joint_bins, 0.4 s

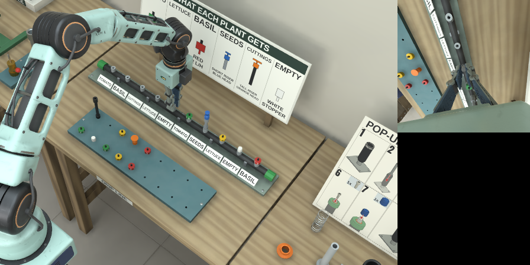R joints -21 54 -29 78 28 55 76, 623 39 72, 0 0 -100, 100 1 0, 11. Torso joints 415. Base. Camera -144 -575 1290, 49 33 -81, 62 -78 6

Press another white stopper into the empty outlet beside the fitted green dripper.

128 127 128 129 128 128 128 62 129 128 128 128
